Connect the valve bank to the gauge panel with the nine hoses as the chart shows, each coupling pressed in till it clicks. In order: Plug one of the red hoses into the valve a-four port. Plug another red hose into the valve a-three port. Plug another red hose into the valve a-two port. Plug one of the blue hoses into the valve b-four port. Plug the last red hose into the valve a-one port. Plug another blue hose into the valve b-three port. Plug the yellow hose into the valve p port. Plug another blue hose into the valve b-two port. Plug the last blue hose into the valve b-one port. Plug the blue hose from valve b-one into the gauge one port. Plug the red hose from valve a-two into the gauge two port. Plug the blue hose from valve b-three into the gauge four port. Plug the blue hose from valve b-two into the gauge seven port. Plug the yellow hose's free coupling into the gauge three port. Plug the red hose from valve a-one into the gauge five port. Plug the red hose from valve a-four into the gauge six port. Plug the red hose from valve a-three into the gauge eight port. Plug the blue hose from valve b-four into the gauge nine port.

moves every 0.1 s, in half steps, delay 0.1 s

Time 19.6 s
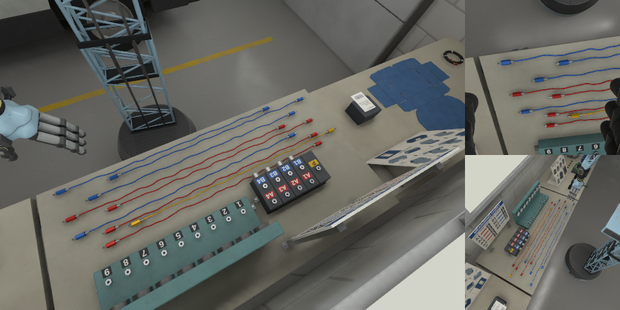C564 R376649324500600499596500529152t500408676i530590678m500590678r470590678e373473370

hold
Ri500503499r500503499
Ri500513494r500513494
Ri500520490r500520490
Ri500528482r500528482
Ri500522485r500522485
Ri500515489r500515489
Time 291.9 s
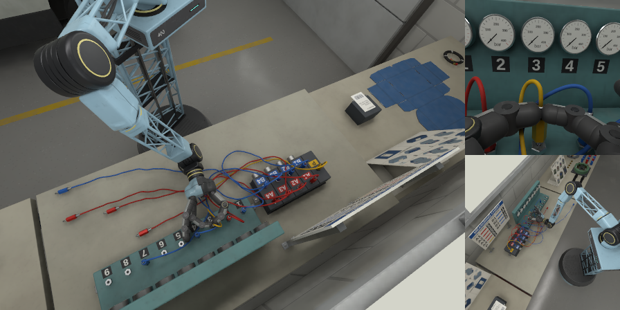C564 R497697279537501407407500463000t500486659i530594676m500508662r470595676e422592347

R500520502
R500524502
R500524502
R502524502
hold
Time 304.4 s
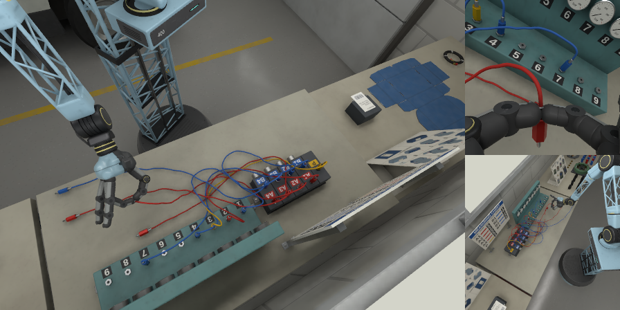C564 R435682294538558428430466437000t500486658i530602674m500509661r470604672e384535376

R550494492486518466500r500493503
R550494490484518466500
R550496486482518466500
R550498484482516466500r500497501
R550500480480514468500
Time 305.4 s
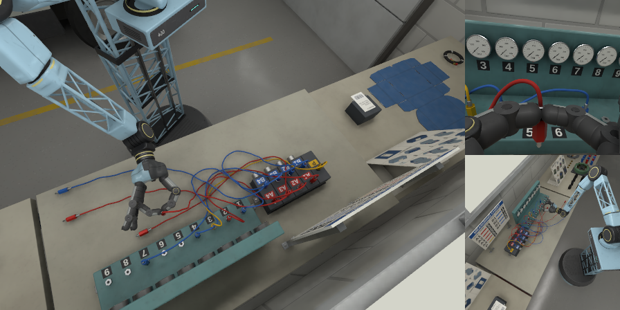C564 R458681284537511408407498463000t500486658i530602674m500509661r470594676e378575359

R549522426484500490500t500520485m500468473
R541528424
R531530438t500522484m500465471
R520532458
R512528480
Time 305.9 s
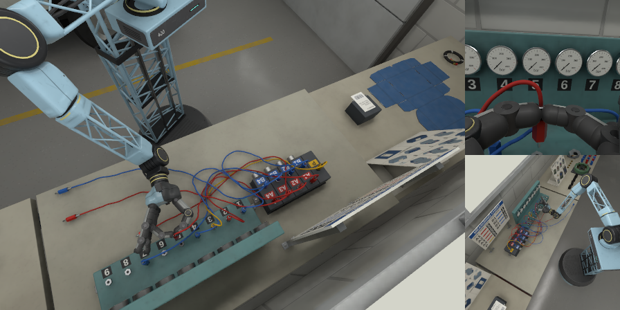C564 R468687267537500407407501463000t500486658i530602674m500508661r470594676e387590353

R504522492
R502512498t500521485m500467473
Rt500518487i500503498m500471478r500496502
R500500500t500515490i500501499m500475483r500492503
Rt500512492m500480487r500493503
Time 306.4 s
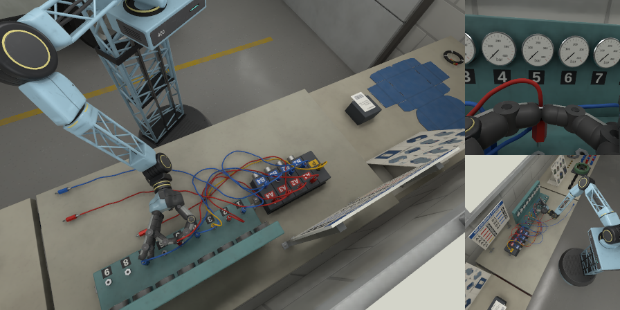C564 R469691265537500407407500463000t500486658i530602674m500508661r470593677e388592353

Rt500511493i500504497m500482488r500499501
R500500500i500508495r500503499
R500506500r500505498
R500512498
R500516498
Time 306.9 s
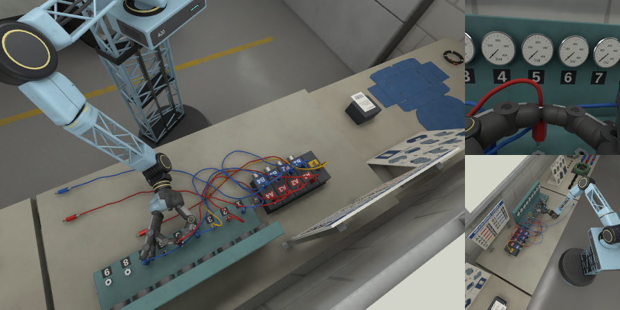C564 R469692265537500407407500463000t500486658i530601674m500508661r470592678e388593353

R502516498502500500500
R502516502
R500516502i500506496r500502499
R500518502
R500514500
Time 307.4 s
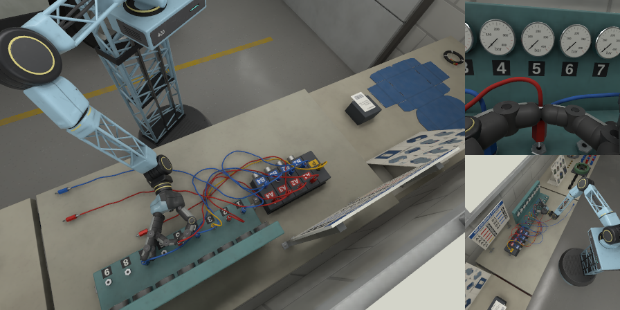C564 R469696265537501407407501463000t500486658i530602674m500508661r470593677e389596352

R500508500
R500506500t500514491m500478485
Rt500516489m500475482
Rt500518488m500472479
Rt500520486m500469476
R500508500t500523483m500465470
R500516500
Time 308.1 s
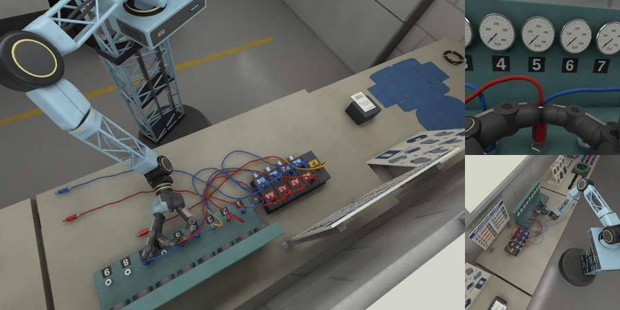C564 R469697265537501407407500463000t500486658i530603673m500508661r470594676e389597352

R500522500
R500524500
R500524502
hold
R500514500
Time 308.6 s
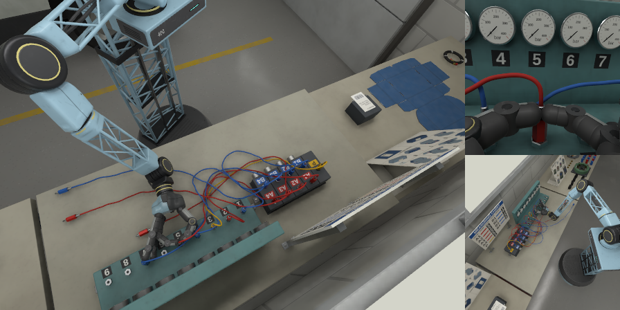C564 R469699265537500407407500463000t500486658i530603673m500509661r470594676e389600352

hold
hold
R500508500
R500502500
R500498500
R500496500
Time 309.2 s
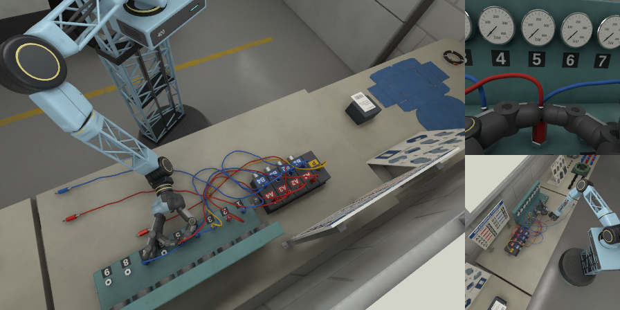C564 R469699265537501407407501463000t500486658i530603673m500509661r470594676e389599352

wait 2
Rt500520485i500504498m500468474r500503499
Rt500509493i500508494m500484487r500514493
Rt500495499i500515489m500505497r500521488
Rt500489501i500512491m500513499r500516490
Rt500488501i500513490m500515500r500516489
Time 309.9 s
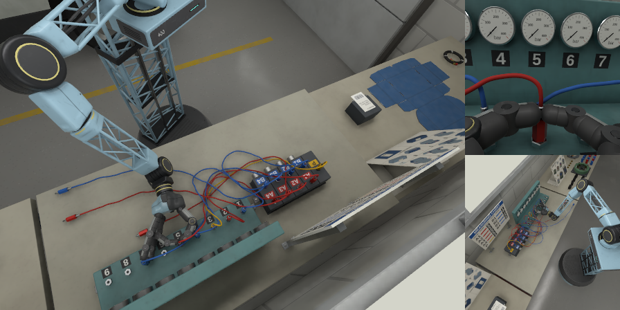C564 R469699265537501407407501463002t500485657i530613667m500510659r470605671e389599352

Rt500492500i500510492r500515490
Rm500504501r500517487
Rr500517485
R494500512r500508492
R488500530t500500501m500499500r500501499
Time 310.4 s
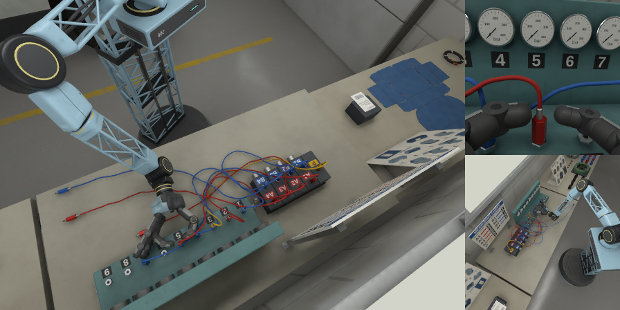C564 R469699265536501407407501464024t500476657i530625657m500523660r470627655e389598352

R478498552r500497503
R473496572
R471492576502498504500
R473490568504496508500
R480488550508492516500
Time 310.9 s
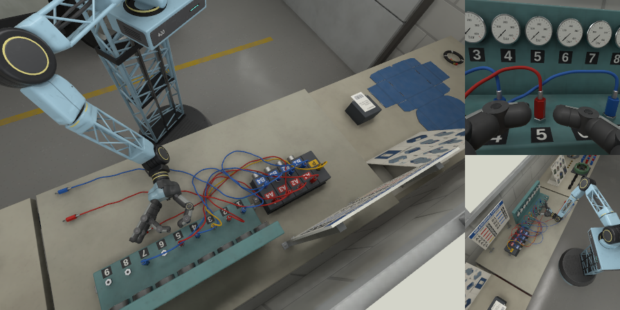C564 R463698280537503407407499463023t500476658i530625657m500522660r470625656e382593355

R484492534510488526500
R488490520512486534500
R490492516512486536500
R494492516512484536500
R494492516512484538500
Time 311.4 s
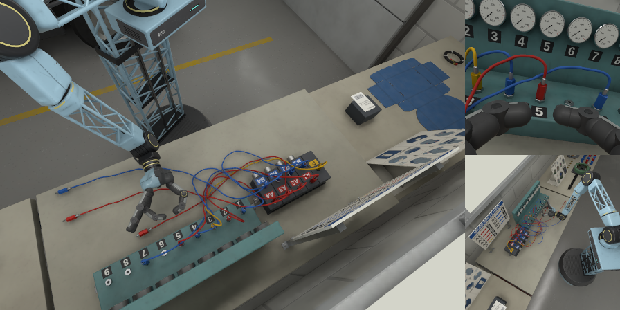C564 R460696287543521412414481453023t500476658i530625657m500522660r470625657e387573357

R492490516512484538500
R494490516510484538500
R492490516510484538500
R492490514510484538500
R492488516512484536500
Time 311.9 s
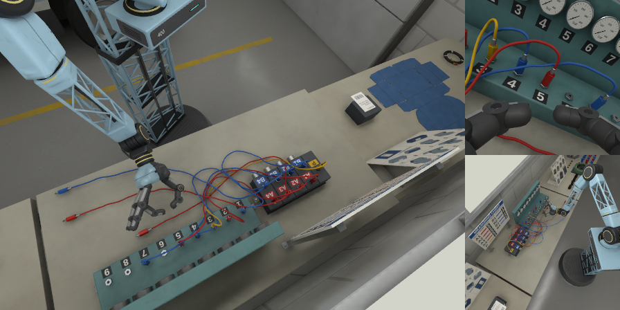C564 R458694291545542421431461439023t500476658i530625657m500522660r470625657e398553360

R490490516512484536500
R490488514510482536500
R488490514510482538500
R488490514512482536500
R488488512512482536500
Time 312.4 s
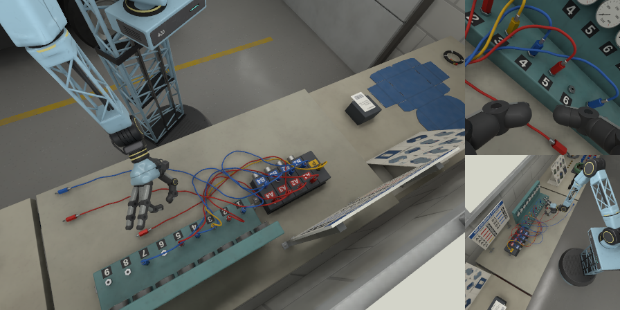C564 R456693295540562432456448427023t500476658i530625657m500522660r470625657e411537366

R482490510512484536500
R482490508514482536500
R482492508514482536500
R478492506516482534500
R476494506516482534500
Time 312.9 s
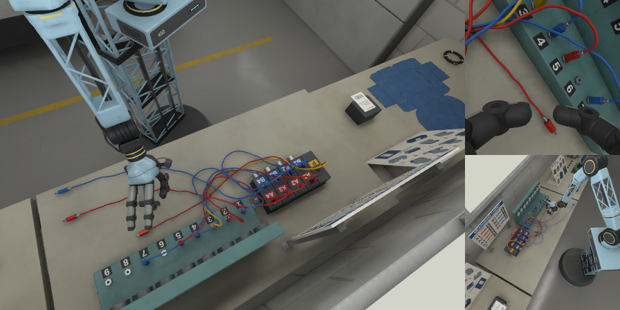C564 R451691298529579445484447416023t500476658i530625657m500522660r470625657e422526373

R474496504518482534500
R476496504520480532500
R476498502522480530500
R472500500524482528500
R472500500524482528500
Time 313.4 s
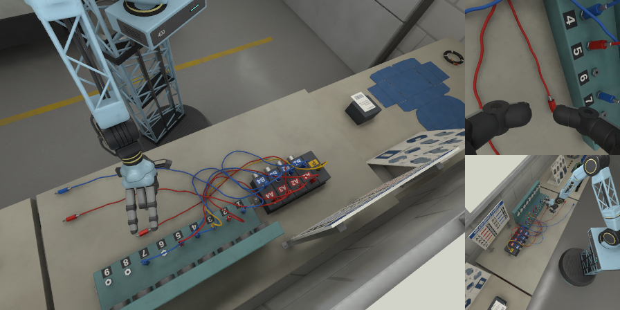C564 R444690300514592463511461409023t500476658i530625657m500522660r470625657e421523375

R472500498526480526500
R470500500528480524500
R468502498532482520500
R470504498532482518500
R472508498534482514500
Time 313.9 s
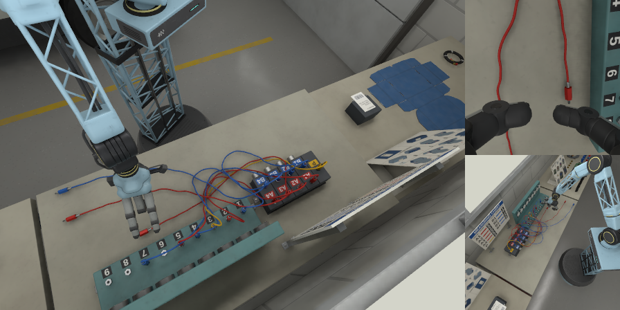C564 R436691300498599487532488406023t500476658i530625657m500522660r470625657e409530371

R472510498534482512500
R470514498536484510500
R472520498536484508500
R474528498530488506500
R476538500520492504500
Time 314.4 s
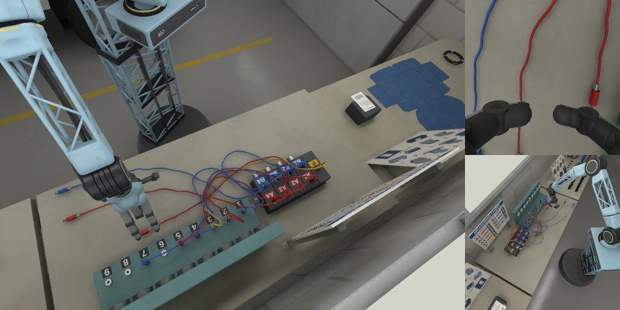C564 R429694300489598515546519413023t500476658i530625657m500522660r470625657e404545363

R484540502510498502500
R494534502
R498520500500500500500
hold
hold
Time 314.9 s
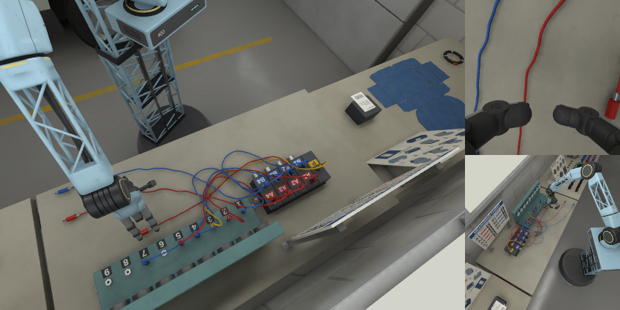C564 R426702301488597522548525416023t500476658i530625657m500522660r470625657e403551360

hold
hold
R504516500
R508532498500502500500
R510552498
R506558500500504502500e506542482
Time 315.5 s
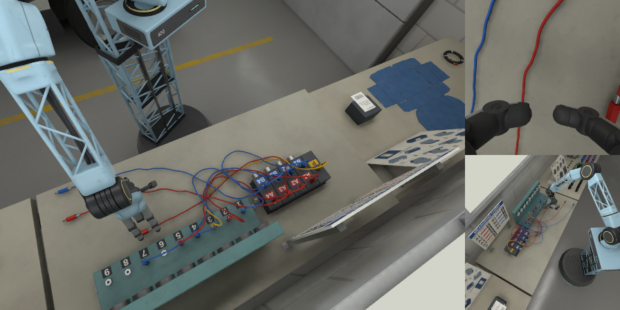C564 R427706300488597522547525415023t500476658i530625657m500522660r470625657e405555358

R496552514
R486538526498504500500
R478518542
R472506554
R471498558500500500500
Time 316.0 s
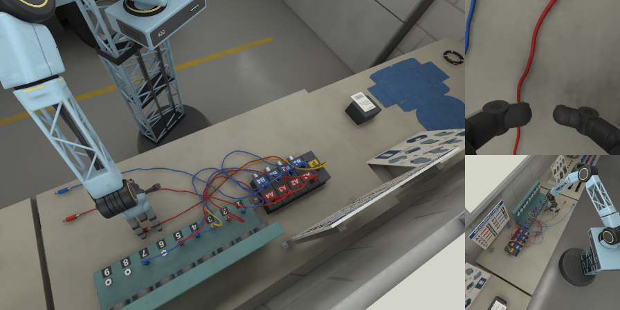C564 R424716306488597522545525414023t500476658i530625657m500522660r470625657e403557357

R471498560
R469498560
R469500558e476474518
R470500556
R474498552
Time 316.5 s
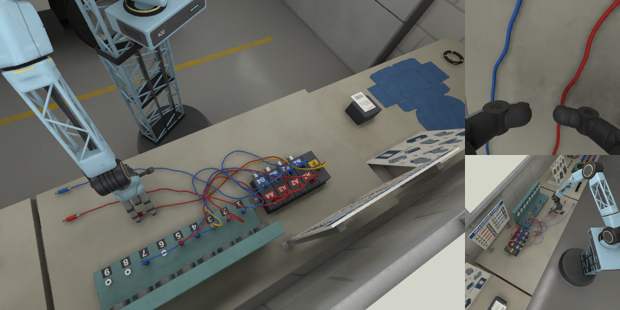C564 R417716321488597522545525414023t500476658i530625657m500522660r470625657e398550362

R478498544
R486496530
R496484504
R508468478500500500500
R518456450488500496500
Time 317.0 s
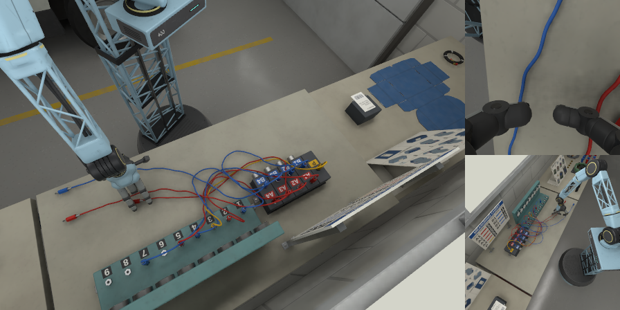C564 R413713327488597522545525414023t500476658i530625657m500522660r470625657e397545364

R523456434476500492500
R529462426468500488500e498464522
R531470426466500488500e500470518
R527480434468500490500
R522488448476500492500
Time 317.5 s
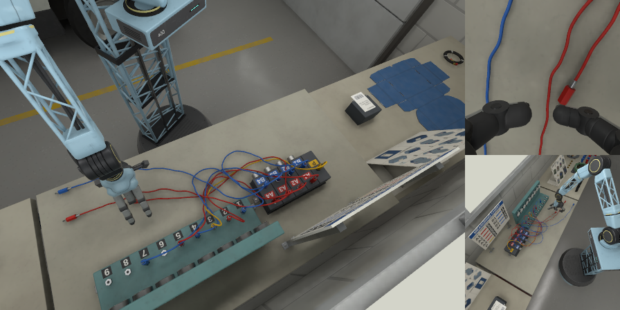C564 R420704310495600500546502411023t500476658i530625657m500522660r470625657e398538368

R518496464486500494500
R512498476
R506500488
hold
hold
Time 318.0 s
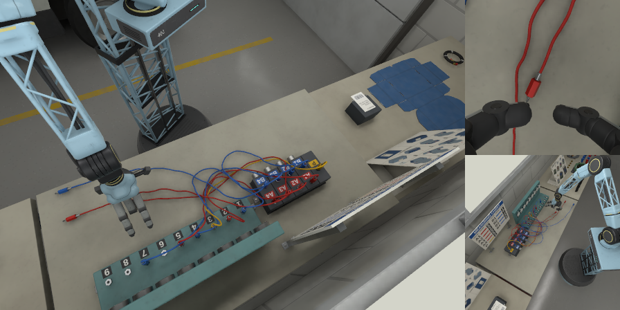C564 R423703303498600492546494411023t500476658i530625657m500522660r470625657e399538368

hold
hold
R504512504498510500500
R508526506498520502500
R512538508500530502500
R512540506500534502500
